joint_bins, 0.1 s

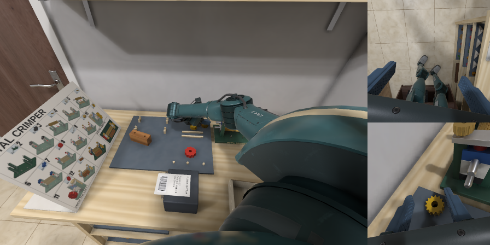R joints 60 41 -86 48 -148 88 122, 503 -568 54, -14 -81 -57, -98 18 -1, 53. L joints 101 77 -87 121 -81 100 -105, 360 329 298, 0 0 -100, 49 -87 0, 110. Torso joints 508. Base. Head -42 41. Camera 92 -56 594, 56 -51 -66, -67 -74 0

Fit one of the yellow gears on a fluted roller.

127 126 128 126 128 127 128 122 128 128 128 128 128 128 128 255 128 128 128 128 128 128
